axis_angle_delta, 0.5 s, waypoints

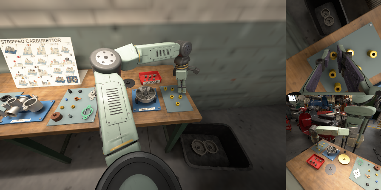R 684 -296 42, -14 -24 -96, -87 50 0, 19. Base. Head -5 46. Camera 236 -7 483, 69 -6 -72, -9 -100 0

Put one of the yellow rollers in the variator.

position: -0.5 -0.8 -0.7; rotation: 0.87 -0.50 0.00 31.2; gripper: 1.6
base: -0.1 0.0 0.0
